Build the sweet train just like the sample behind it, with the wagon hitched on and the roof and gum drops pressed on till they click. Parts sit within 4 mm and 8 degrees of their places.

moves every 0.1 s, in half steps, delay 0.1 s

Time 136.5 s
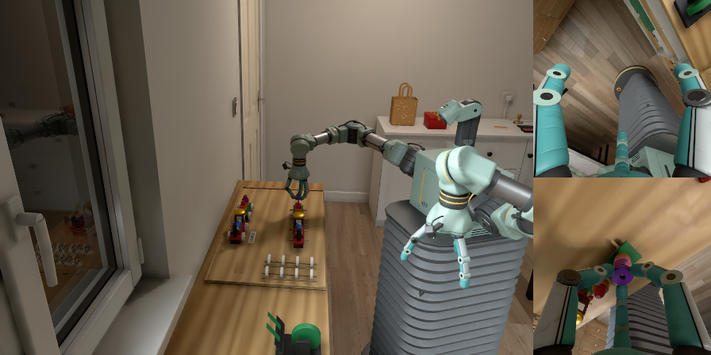C523 R534709678500600499598500518027t500479645i518511646m481511646e598644708 L599647458500600500405500530142t500582647i571459647m429459647e661615437

hold
R504504499
R504514499
R504524499
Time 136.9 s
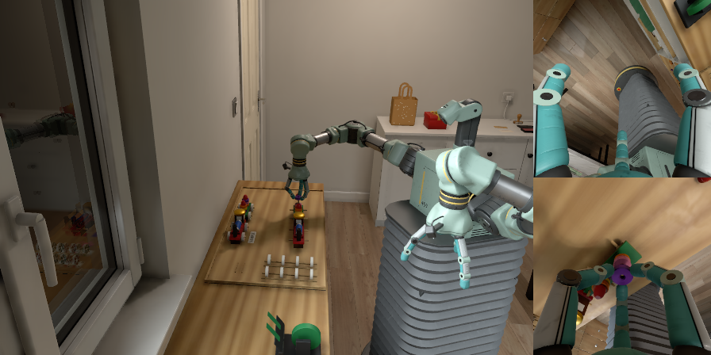C523 R534709678500600500598500518027t500479645i518511646m481511646e598644708 L600647458500600500405500530142t500582647i571459647m429459647e661615437

R502528498t500506497i492494496m509495496
R502522498t500502499i497498499m503498499
R502512498t500499500i501500500m499500500
Rt500498500i502501500m498501500
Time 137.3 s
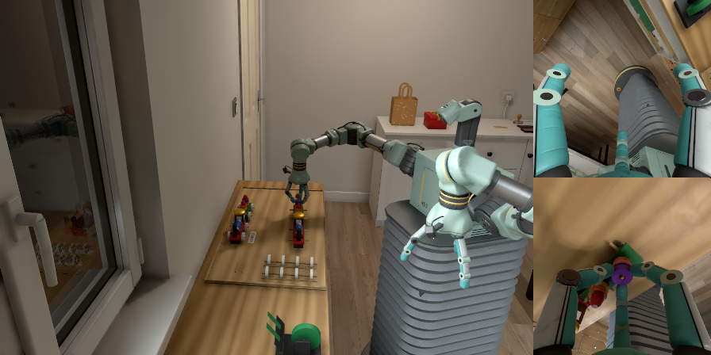C523 R534714678500600500598500518027t500478645i519510646m481511646e597645708 L599647458500600500405500530142t500582647i571459647m429459647e661615437

Rt500497500i503502500m497502500
Rt500497500i503502500m497502500
Ri503502500
Rt500497500i503502500m498502500
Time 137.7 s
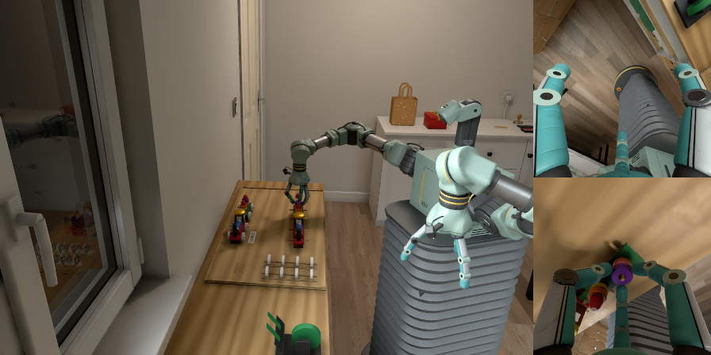C523 R534714678500600500598500518034t500475646i522512646m478512646e597645708 L599647458500600500405500530142t500582647i571459647m429459647e661615437

R502492502t500498501
R501470506t500498501i502501501
R502448518t500502501i497499501m503499501
R505462559t500501500i499500500m501500500
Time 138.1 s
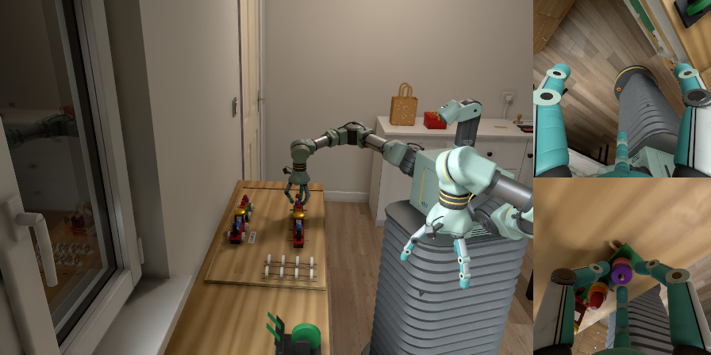C523 R534712678500600500598500518040t500472647i525514646m476514646e598645708 L599647458500600500405500530142t500582647i571459647m429459647e661615437

R507494604500498500500i498499500m501499500
R511524636t500501500i498499500m501499500
R510534646502496498500m501499500
R510536646t500502500
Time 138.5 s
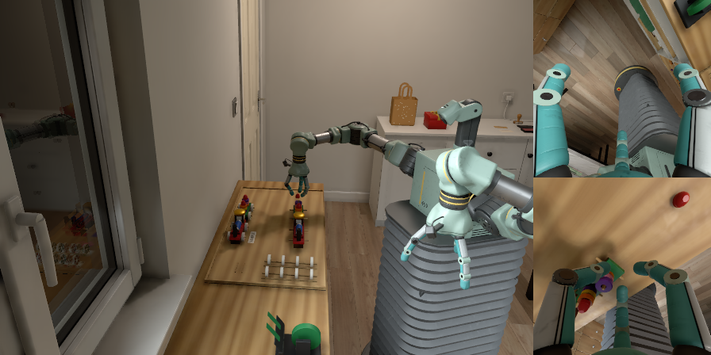C523 R535710693500600499598500519037t500473646i522513647m477513646e603647710 L600647458500600500405500530142t500582647i571459647m429459647e661615437

R511536640i499499500m501499500
R509534618
R507530588502498502500
R504520549
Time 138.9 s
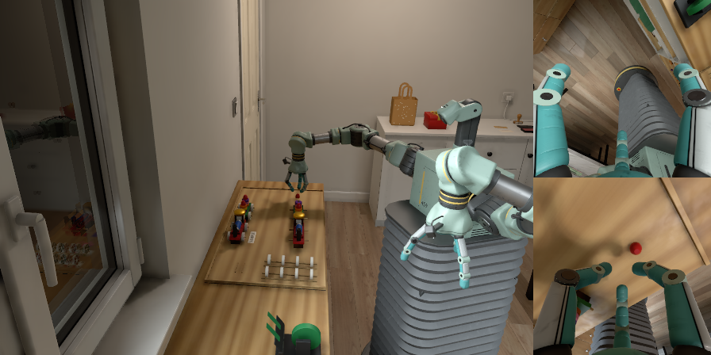C523 R536717718501600500598499520033t500475646i521512647m479512646e605649711 L599647458500600500405500530142t500582647i571459647m429459647e661615437

hold
hold
hold
hold
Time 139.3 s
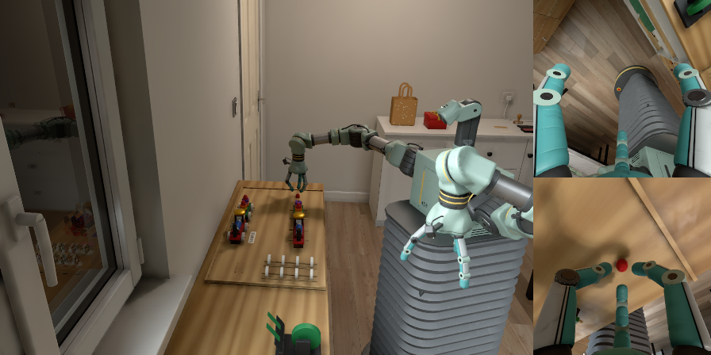C523 R536720725500600500598500521033t500475646i521512647m479512646e605649711 L599647458500600500405500530142t500582647i571459647m429459647e661615437

hold
hold
R504496497
hold
hold
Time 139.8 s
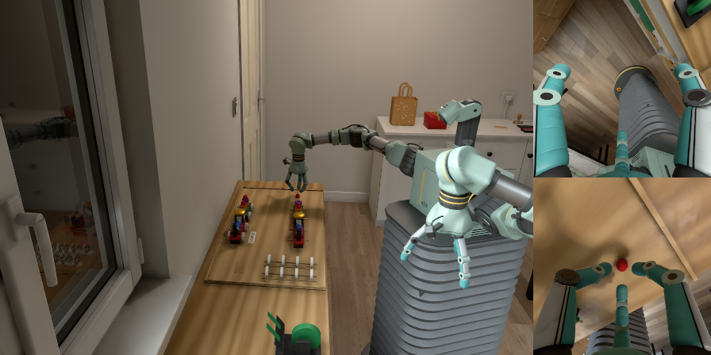C523 R537720725500600500598500521033t500475646i521512647m479512646e605649711 L599647458500600500405500530142t500582647i571459647m429459647e661615437

hold
R502512498
R502528496498500500500
R504538497
R502534498t500504500i496498500m503498500
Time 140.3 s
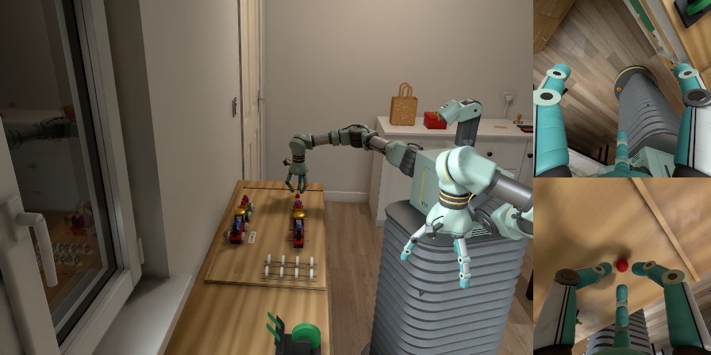C523 R537723724500600500598500521033t500475646i521512647m479512646e605650711 L600647458500600500405500530142t500582647i571459647m429459647e661615437

R502522498t500511500i491495500m510495500
Rt500504499i494497498m505497498
Rt500502500i498499500m502499500
Rt500501500i499499500m501499500
